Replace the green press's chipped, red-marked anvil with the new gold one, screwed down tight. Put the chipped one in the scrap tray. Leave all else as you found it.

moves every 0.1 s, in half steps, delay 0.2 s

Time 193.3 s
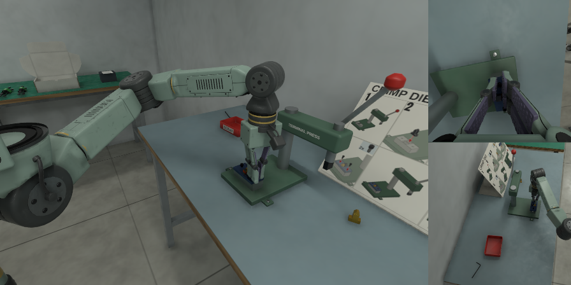C527 R525591371501600500407501462009e445545409

R502500504500386500497
R501500506498384499497
R501500506498384499497
R499500504500386500500e492484497
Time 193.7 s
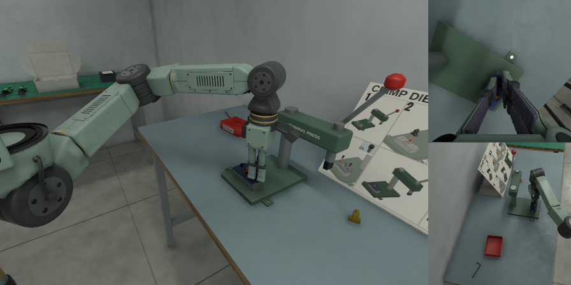C527 R526591372500600500461501408009e444541408

R497500505500388500500e499504502
R497500505500394500500e499510504
R498500503500432500500
R500500500500476500500
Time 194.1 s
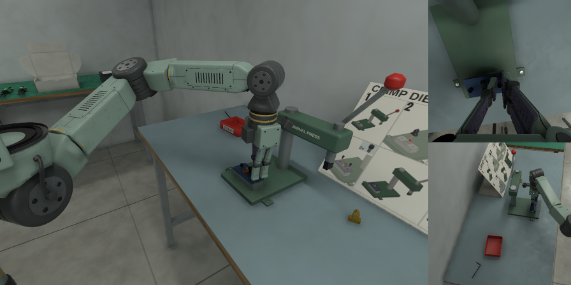C527 R526591373501600500543500410009e442537407

hold
hold
R500498500
R500496500
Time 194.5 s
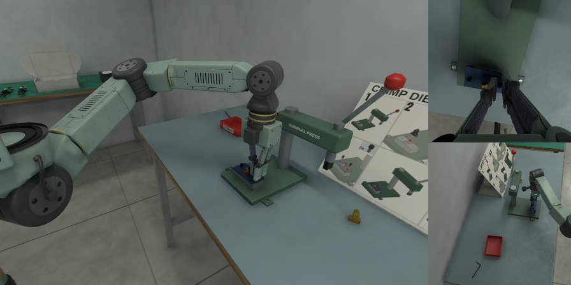C527 R526591373501600501568500427009e442538407

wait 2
R501498496500546500510
R503500492500592500505
R503500492499610502500
R501502496500612500500
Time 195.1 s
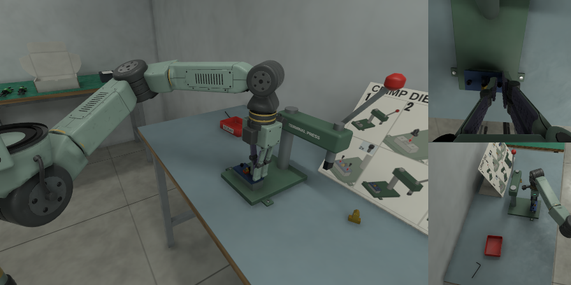C527 R526591373501600500549500413012e443539408

R499502494500612500500
R497500493502614501500
R496500495502614501500
R495502497500614500492e499504502
